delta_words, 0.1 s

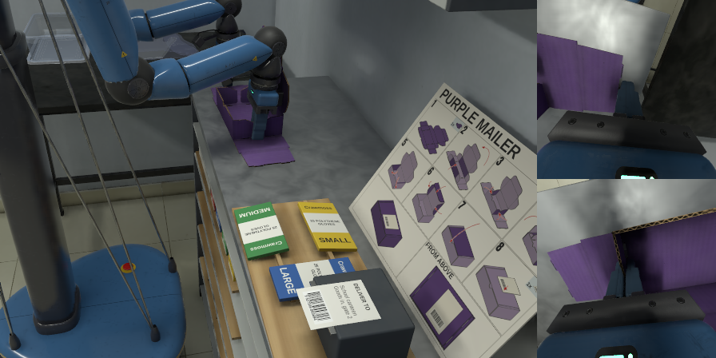R -3 621 1145, -10 99 -2, -26 0 97, 7. L -95 625 1458, -1 100 2, -28 -2 96, 0. Base. Camera 637, 2 55 84, 100 -4 0

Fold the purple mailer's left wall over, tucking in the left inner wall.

R down 14 near 2 tipnear 1 tipleft 2 close 1 L right 5 down 3 near 6 tipaway 0 B500500500
